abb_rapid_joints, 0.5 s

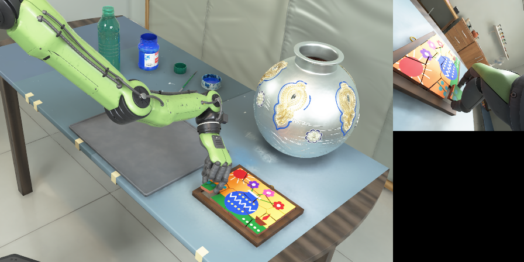R joints 16 39 49 -103 99, 276 -583 46, -36 12 -93, -62 -77 14, 21, tips 14 22 124, 16 72 125, 6 44 65, -10 42 58. Torso joints 774. Base. Camera -711 -777 932, 79 20 -58, 30 -95 8
MoveAbsJ [15.6,39.2,48.9,-103.0,98.9], vmax, fine, tool0;
g_MoveTo 20.7;
Set_thumb [14.4,22.1,124.0];
Set_index [15.6,71.6,125.4];
Set_middle [6.3,44.1,65.4];
Set_ring [-10.0,42.2,57.8];
Set_torso [774.5];
Set_base [0.0,0.0,0.0];

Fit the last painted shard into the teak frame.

MoveAbsJ [16.4,38.7,46.3,-100.3,99.4], vmax, fine, tool0;
g_MoveTo 6.1;
Set_thumb [15.4,27.1,123.0];
Set_index [16.1,65.8,124.4];
Set_middle [6.3,44.1,66.4];
Set_ring [-10.0,42.2,58.8];
